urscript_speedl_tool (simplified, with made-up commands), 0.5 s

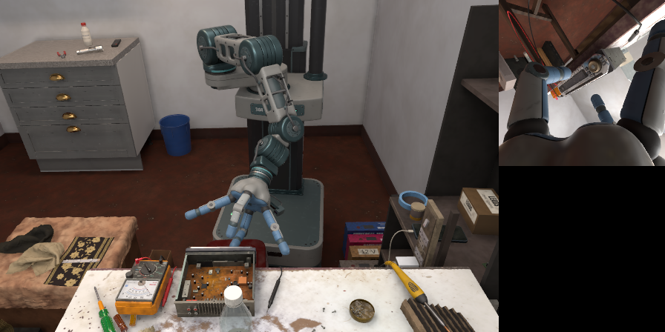R -64 610 671, -39 41 -82, -2 -90 -44, 59, tips 0 -39 157, 124 0 138, 0 39 157, -124 0 138. Camera 652, -2 52 85, 100 4 0

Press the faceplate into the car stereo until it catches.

speedl(in_tool([-0.012, 0.035, -0.003, 0.63, 0.10, -0.24]), a=5)
rq_move(174)
set_thumb([0.000, 0.009, 0.000])
set_index([0.000, 0.000, 0.000])
set_middle([0.000, -0.008, 0.000])
set_ring([0.000, 0.000, 0.000])
